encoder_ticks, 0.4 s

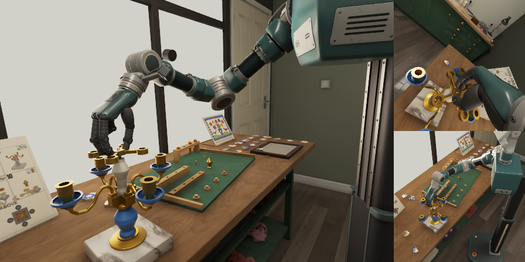R joints 48 17 -57 95 50 -70 -1, 524 110 271, 1 0 -100, 49 87 1, 23, tips 15 28 124, 23 66 125, 7 65 125, -10 43 56, -22 42 50. Torso joints 892. Base. Camera 248 553 399, 19 -96 -19, -98 -18 -4
2599,2239,1400,3134,2618,1246,2037,23,15,28,124,23,66,125,7,65,125,-10,43,56,-22,42,50,892,0,0,2048

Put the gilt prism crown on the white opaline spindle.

2589,2238,1395,3123,2611,1261,2030,8,15,32,123,23,64,125,6,63,125,-10,42,57,-21,42,50,892,0,0,2048
